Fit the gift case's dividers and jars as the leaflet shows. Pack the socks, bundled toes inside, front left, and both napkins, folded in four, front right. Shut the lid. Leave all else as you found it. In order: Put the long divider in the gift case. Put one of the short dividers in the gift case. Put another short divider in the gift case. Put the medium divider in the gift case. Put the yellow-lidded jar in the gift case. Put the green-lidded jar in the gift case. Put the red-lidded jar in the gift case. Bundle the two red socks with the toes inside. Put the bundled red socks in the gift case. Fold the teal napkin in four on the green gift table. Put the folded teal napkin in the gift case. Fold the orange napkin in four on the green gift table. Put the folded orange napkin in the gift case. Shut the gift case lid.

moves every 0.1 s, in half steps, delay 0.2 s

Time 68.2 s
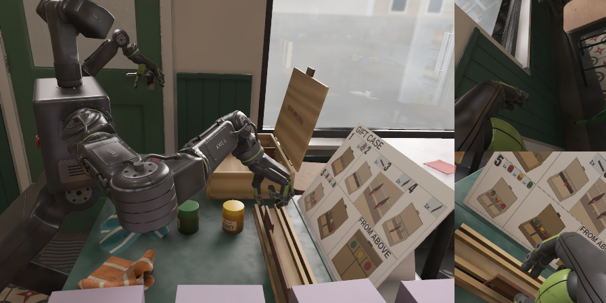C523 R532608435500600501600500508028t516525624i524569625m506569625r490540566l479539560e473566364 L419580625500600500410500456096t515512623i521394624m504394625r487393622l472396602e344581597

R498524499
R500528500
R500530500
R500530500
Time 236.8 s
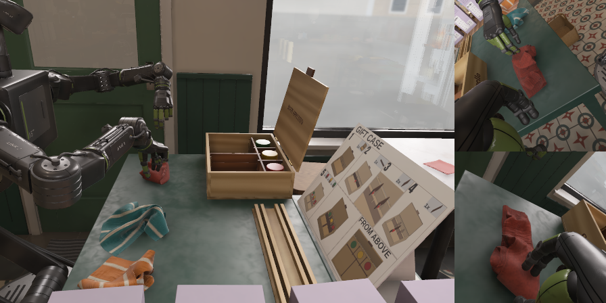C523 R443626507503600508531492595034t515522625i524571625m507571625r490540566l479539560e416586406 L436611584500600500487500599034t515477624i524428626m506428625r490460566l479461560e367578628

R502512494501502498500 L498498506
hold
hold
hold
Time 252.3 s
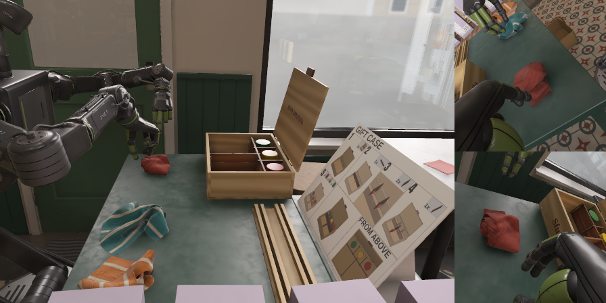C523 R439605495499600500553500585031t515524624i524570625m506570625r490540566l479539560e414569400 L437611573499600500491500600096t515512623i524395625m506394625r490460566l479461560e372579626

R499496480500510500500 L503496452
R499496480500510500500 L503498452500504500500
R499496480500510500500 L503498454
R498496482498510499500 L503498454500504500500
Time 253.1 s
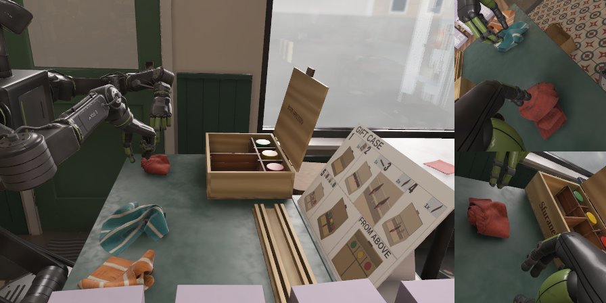C523 R439604487500600499565501576031t515524624i524570625m506570625r490540566l479539560e410568394 L439611553499600501496499600096t515512623i524394624m506394625r490460566l479461560e383581619

R498496482500510500500 L502510456500504500500
R499496480500510500500 L503514459500504500500
R499496480500510500500 L503516459500504500500
R498496482500508500500 L503518459500506500500
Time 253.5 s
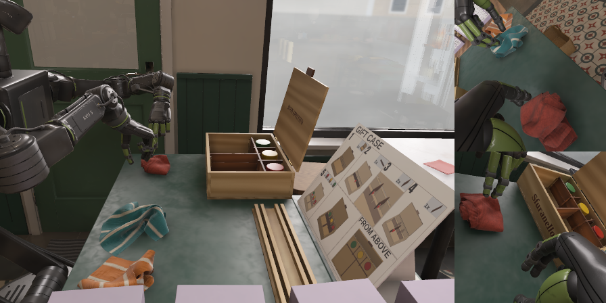C523 R439604483500600500571501570031t515524624i524570625m506570625r490540566l479539560e408568392 L440614543499600501500499600096t515512623i524394624m506394625r490460566l479461560e388582615

R498496484500508500500 L502518463e519506481
R500496486500508500500 L502514468500504500500e518500483
R498496489500506500500 L501508477
R497498493500504500500 L500506486498502499500
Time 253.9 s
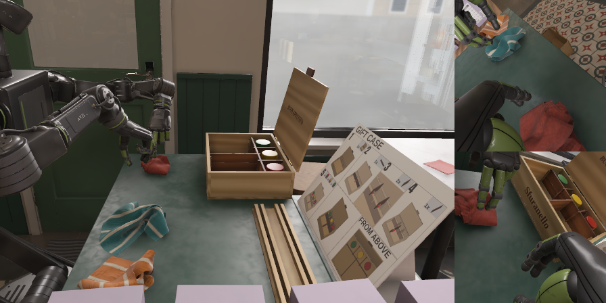C523 R439603479499600500576501565031t515524624i524570625m506570625r490540566l479539560e405567389 L441618535499600501503499600096t515512623i524394624m506394625r490460566l479461560e393584611

L498502492
R498498499
hold
hold
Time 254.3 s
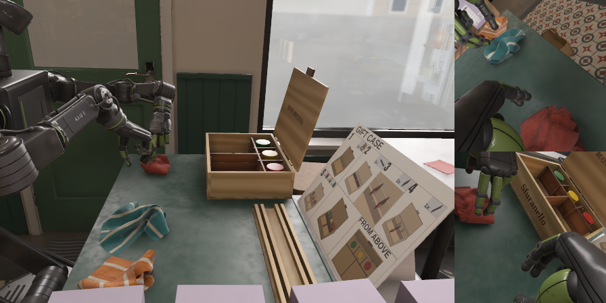C523 R439603478499600500577501564031t515524624i524570625m506570625r490540566l479539560e404567388 L441619532499600500504500600096t515512623i524394624m506394625r490460566l479461560e395585609

hold
hold
L499498502
R496498502
hold
L497498501
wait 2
L498502499
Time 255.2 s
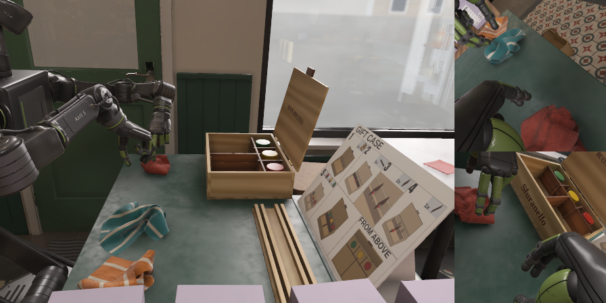C523 R439603478499600500577501564031t515524624i524570625m506570625r490540566l479539560e404567388 L441619532499600500504500600096t515512623i524394624m506394625r490460566l479461560e395585609

L498508499
L498514499
L498518496
L498524496
L497528498
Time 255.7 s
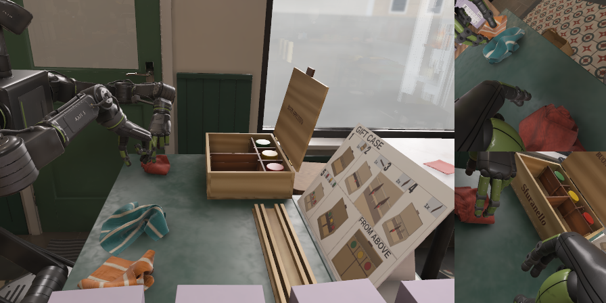C523 R439603478499600500577501564031t515524624i524570625m506570625r490540566l479539560e404567388 L441621532499600500504500600096t515512623i524394624m506394625r490460566l479461560e395586609

L498528499
L498526499
L498524499
L498522499
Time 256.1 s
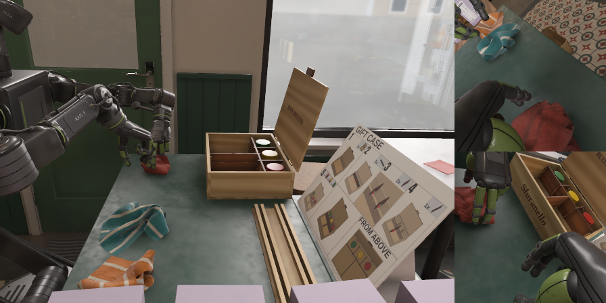C523 R439603478499600500577501564031t515524624i524570625m506570625r490540566l479539560e404567388 L441627531499600500504500600096t515512623i524394624m506394625r490460566l479461560e394589608

L497516501
L497510501
hold
hold
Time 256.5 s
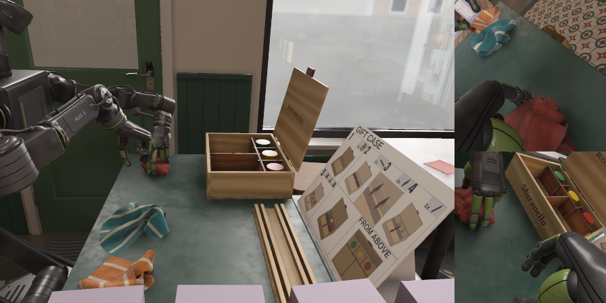C523 R439603478499600500577501564031t515524624i524570625m506570625r490540566l479539560e404567388 L441633531499600500504500600096t515512623i524394624m506394625r490460566l479461560e394591608

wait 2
L500500500
L500502500
L497502501
L497502501
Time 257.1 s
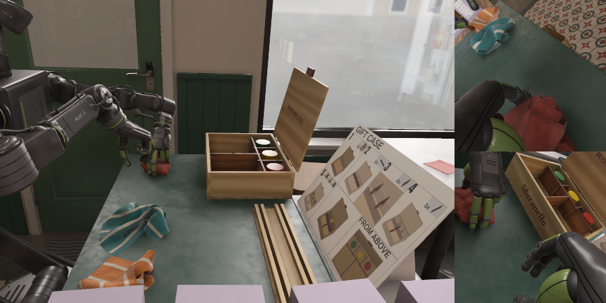C523 R439603478499600500577501564031t515524624i524570625m506570625r490540566l479539560e404567388 L441633531499600500504500600096t515512623i524394624m506394625r490460566l479461560e393592608

L497502501
hold
L499502502
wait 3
Lt501500500
hold
Lt500496502i500502501m500504501
Lt500483502i500512501m500513500
L497502501
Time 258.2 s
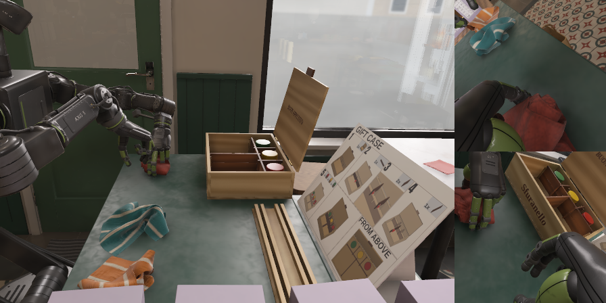C523 R439603478499600500577501564031t515524624i524570625m506570625r490540566l479539560e404567388 L441634531500600500504500600096t515512623i524394624m507393625r490460566l479461560e393592608

Lt500487501i500511500m500512500
Li500511500m500513501
Li500512500m500512500
L498504499t501493499i500511500m500512500
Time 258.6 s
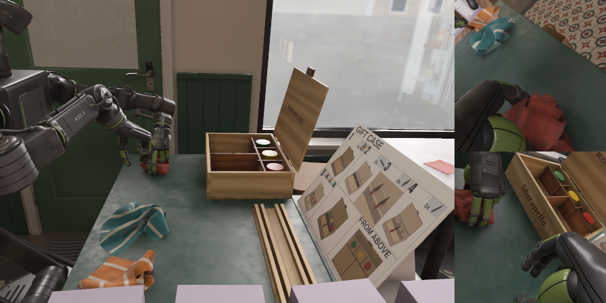C523 R439603478499600500577501564031t515524624i524570625m506570625r490540566l479539560e404567388 L441634531500600500504500600081t515502625i524407625m507406625r490460566l479461560e393592608

L498502499t501490500i500511500m500512500
Lt500489500i500505500m500506500
L497502501500500500500t500489500i500505500m500505500
Lt500489500m500503500
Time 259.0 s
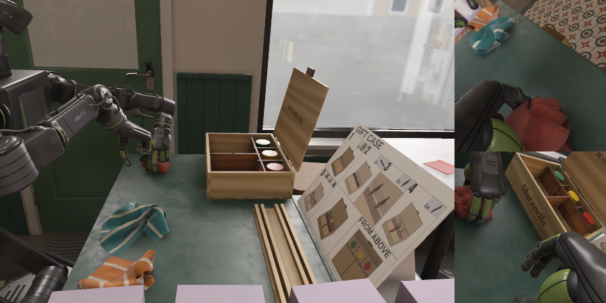C523 R439603478499600500577501564031t515524624i524570625m506570625r490540566l479539560e404567388 L441634531500600500504500600060t515496624i524422626m507421625r490460566l479461560e394592608

Lt501488500
Lt501492499i499505499m500504499r500500499
Lt502482497i499512498m499510497r500500497l501500498
Lt502473494i498517497m499515496
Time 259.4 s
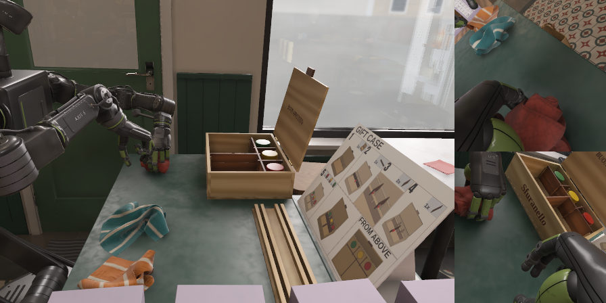C523 R439603478499600500577501564031t515524624i524570625m506570625r490540566l479539560e404567388 L441633531500600501504499600045t514486625i524426626m507426625r490460566l479461560e394592608

L497500501t502479495r500500497l501500497
L497500501t501492499i500507499m500507500r500500497
Lt500501501i501503500r500500497l501500497
L498500499t499504501i501502500m500502501r500500497
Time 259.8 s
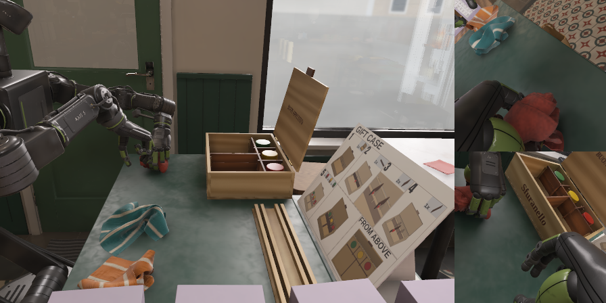C523 R439603478499600500577501564031t515524624i524570625m506570625r490540566l479539560e404567388 L441634531500600501504499600010t516465621i522440623m506439622r490460563l479461557e393592608

L498502499t499504502i500502501m500501501r500500497l500500498
Lt499504502r500499498l500499498
Ll500499499
L499504502m500502500r499498501l500499500
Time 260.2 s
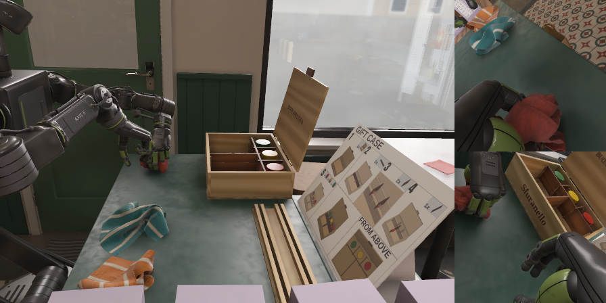C523 R439603478499600500577501564031t515524624i524570625m506570625r490540566l479539560e404567388 L441634531500600500504500600012t516468622i523442624m506441624r490460560l479461554e393592608

Li500502500r499499502l500500502
Lt500503501r500500503
L498502503l500500503
Lm500501501r500500502l500500502
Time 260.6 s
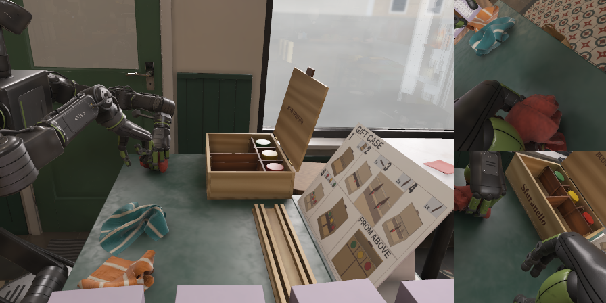C523 R439603478499600500577501564031t515524624i524570625m506570625r490540566l479539560e404567388 L441634531500600500504500600013t516469623i523442625m506442625r490459560l479460554e394592608

R499498502 Lr500500502l500500502
hold
L499502502r500501501
Li500502500r500501501
Ll501501501
Lt499501501m500502500r500500501
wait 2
Lt500499500i500503499m500502499
hold
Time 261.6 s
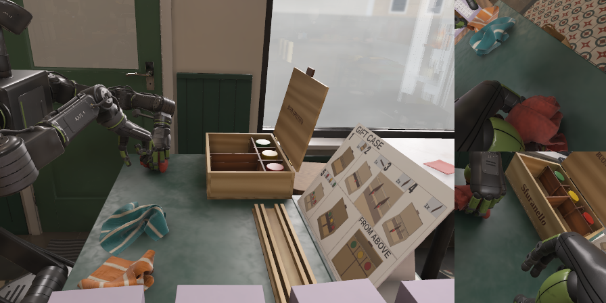C523 R439603478499600500577501564031t515524624i524570625m506570625r490540566l479539560e404567388 L441633531500600500504500600012t515471624i524444626m506443626r490460565l479461558e394592608

L499502502
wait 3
L497496501
L497490501
L499480502
L499468502
L498462499
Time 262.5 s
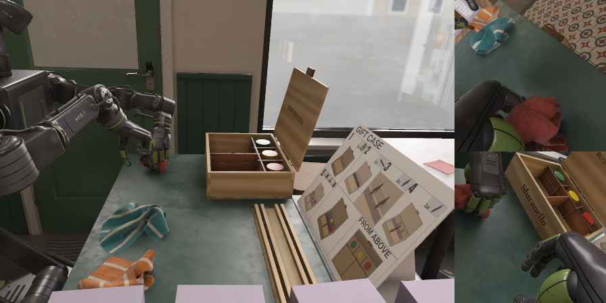C523 R439603478499600500577501564031t515524624i524570625m506570625r490540566l479539560e404567388 L441633531500600501504499600012t515471624i524444625m506443626r490460565l479461558e394591608

L498460499
L498460499
L498458499
L497458501
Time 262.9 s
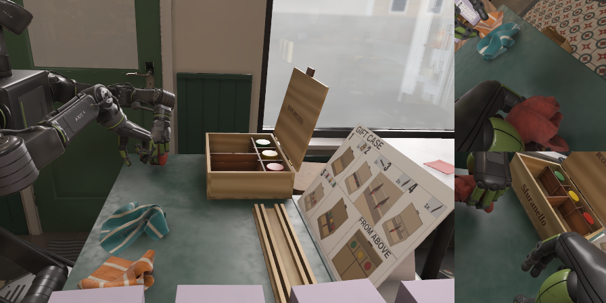C523 R439603478499600500577501564031t515524624i524570625m506570625r490540566l479539560e404567388 L441626531500600501504499600012t515471624i524444625m506443626r490460565l479461558e394589608

L497460501
L497464501
L498466499
L498474499
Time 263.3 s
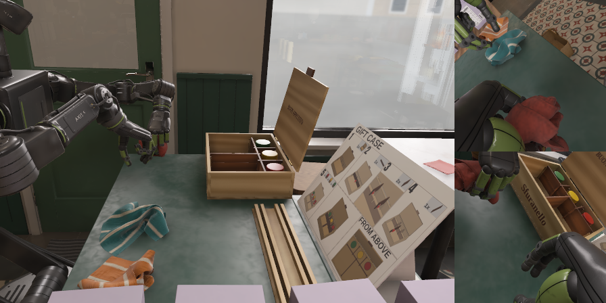C523 R439603478499600500577501564031t515524624i524570625m506570625r490540566l479539560e404567388 L441617531500600501504499600012t515471624i524444625m506443626r490460565l479461558e396585608

L498484499
L498492499
hold
L497498501
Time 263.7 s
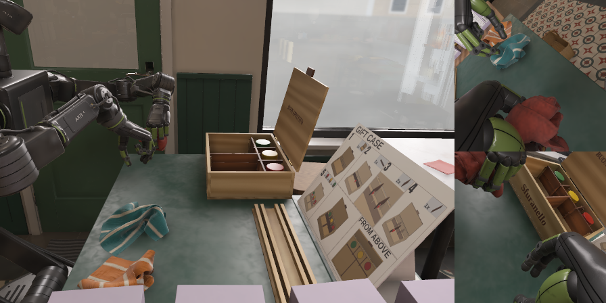C523 R439603478499600500577501564031t515524624i524570625m506570625r490540566l479539560e404567388 L441612531500600501504499600012t515471624i524444625m506443626r490460565l479461558e397583608

hold
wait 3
L502490501500498500500
L503478502500494500500
L506462502500490500500e504474501
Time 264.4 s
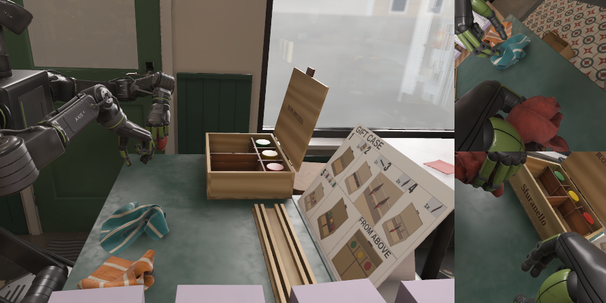C523 R439603478499600500577501564031t515524624i524570625m506570625r490540566l479539560e404567388 L441611531499600501504499600012t515471624i524444625m506443626r490460565l479461558e397583608

L512450503500486500500
L517446506498482499500
L522450507498480499500
L530462510500478500500
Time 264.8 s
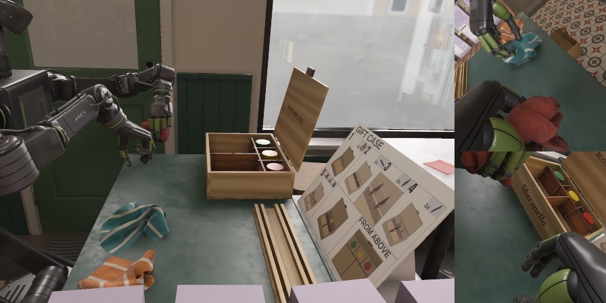C523 R439603478499600500577501564031t515524624i524570625m506570625r490540566l479539560e404567388 L444603532499600500495500600012t515471624i524444625m506443626r490460565l479461558e397578608

L534476510500478500500
L537486512500476500500
L541492515501476498500
L542494513501476498500
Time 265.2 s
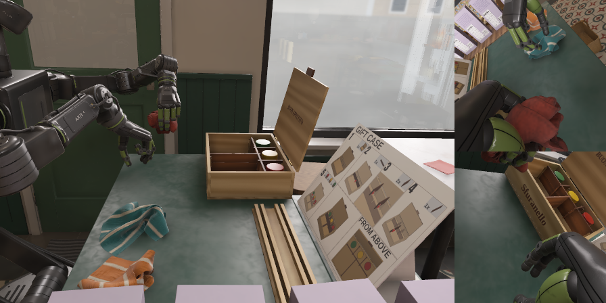C523 R439603478499600500577501564031t515524624i524570625m506570625r490540566l479539560e404567388 L451596534499600500479500598012t515471624i524445625m506443626r490460565l479461558e399574607

L542494513500476500500
L542494513500476500500
L542494513501476498500
L542494513499476497500
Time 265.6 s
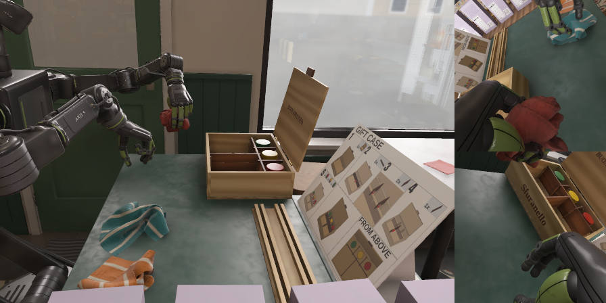C523 R439603478499600500577501564031t515524624i524570625m506570625r490540566l479539560e404567388 L461595537499600500461500592012t515471624i524445625m506444626r490460565l479461558e400573605

L542494513499476497500
L542496513500476500500e509486489
L542498513500476500500
L545498512499476497500
